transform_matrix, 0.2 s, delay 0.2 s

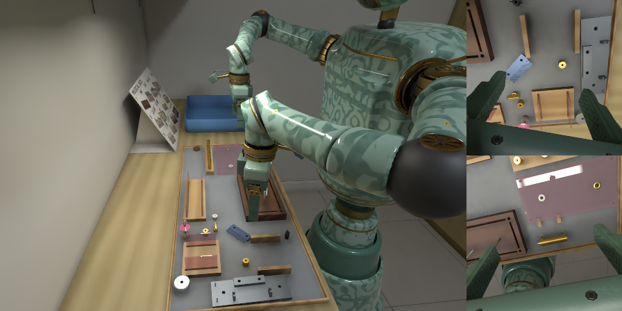R 401 -189 210, 0 0 -100, 1 -100 0, 110. L 408 221 171, -1 1 -100, 32 95 0, 86. Base. Camera 528 703 570, -11 -86 -49, -99 11 3
right matrix: 1.000 0.007 0.003 0.401 0.007 -1.000 0.003 -0.189 0.003 -0.003 -1.000 0.210; gripper: 0.110
left matrix: -0.947 0.321 -0.013 0.408 0.321 0.947 0.005 0.221 0.014 0.001 -1.000 0.171; gripper: 0.086
base: 0.000 0.000 0.000

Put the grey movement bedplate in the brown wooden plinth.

left matrix: -0.548 0.837 -0.013 0.421 0.837 0.548 0.006 0.270 0.012 -0.007 -1.000 0.113
